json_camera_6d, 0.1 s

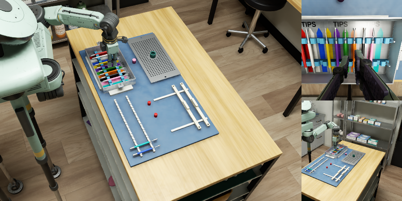R -195 -190 1645, -6 60 80, 40 74 -53, 12. Base. Camera 1289, 6 -61 -79
{"arm": {"position": [-0.195, -0.190, 1.645], "rotation": [0.913, -0.288, 0.289, 0.403, 0.744, -0.533], "gripper": 0.012}, "base": [0.000, 0.000, 0.000]}

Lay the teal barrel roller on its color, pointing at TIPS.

{"arm": {"position": [-0.176, -0.170, 1.597], "rotation": [0.913, -0.286, 0.290, 0.402, 0.744, -0.534], "gripper": 0.012}, "base": [0.000, 0.000, 0.000]}
